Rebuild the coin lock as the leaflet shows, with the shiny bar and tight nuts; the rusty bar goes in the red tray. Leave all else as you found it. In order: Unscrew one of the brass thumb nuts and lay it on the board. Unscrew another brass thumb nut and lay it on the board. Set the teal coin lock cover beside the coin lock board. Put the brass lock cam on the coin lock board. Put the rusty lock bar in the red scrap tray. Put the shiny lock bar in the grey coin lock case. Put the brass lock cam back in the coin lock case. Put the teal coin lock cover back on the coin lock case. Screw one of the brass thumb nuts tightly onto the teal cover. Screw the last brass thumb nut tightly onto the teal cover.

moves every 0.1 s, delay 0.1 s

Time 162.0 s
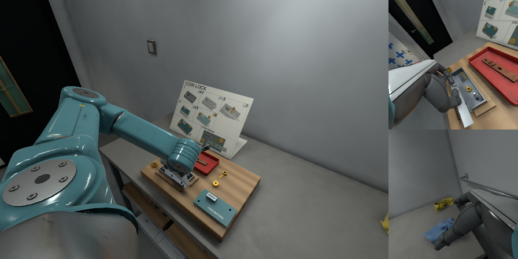C534 R612583223485553583597493522096t515488623i521606624m504606625e552608145 L485616358514597519579501438007t516469607i519439608m507455563e433545344 E555534

L505499496500486499500
L506499494500483499500e523498509
L507500494500482499500e524496509
L506500494500482499500
L506500494500482499500
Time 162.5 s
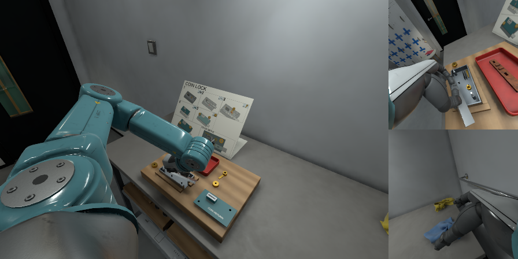C534 R612583224485553583597493522096t515488623i521606624m504606625e552608145 L488617355510597523593499464007t517469607i519439608m507455563e443544348 E555534

L507499494500482499500
L507499495500482499500
L506500495500482499500
L506500494499481499500
L506500494499481499500
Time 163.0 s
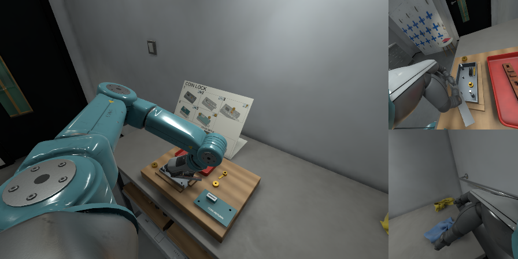C534 R612583223485553583597494522096t515488623i521606624m504606625e552608145 L491617353503597525600498497007t517469607i519439608m507455563e451545350 E555534

L507500495500482499500
L506500495500482499500
L506499494500482498500
L506499494500482498500
L507500495500482499500
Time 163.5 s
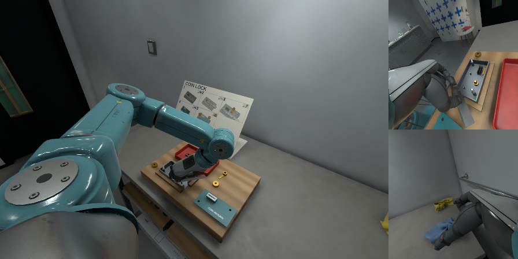C534 R612583224485553583597493522096t515488623i521606624m504606625e552608145 L494616350497597525595495530007t517469607i519439608m507455563e456546351 E555534

L507500495500482499500
L507500495500482499500
L506499495500482499500
L506500495500482499500
L506500495500482498500e502498500
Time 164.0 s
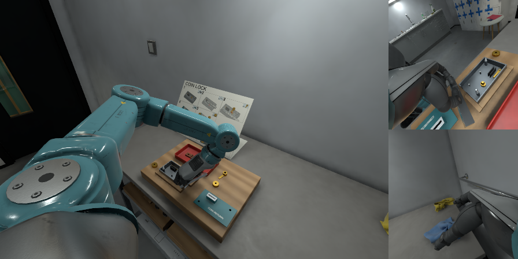C534 R612583223485553583597494522096t515488623i521606624m504606625e552608145 L497617347490597523580494560007t517469607i519439608m507455563e459547351 E555534

L506500495500483498500e501498500
L505499495500484498500e500499500
L504502496500488499500
L503505498500492499500
L502508499500496500500
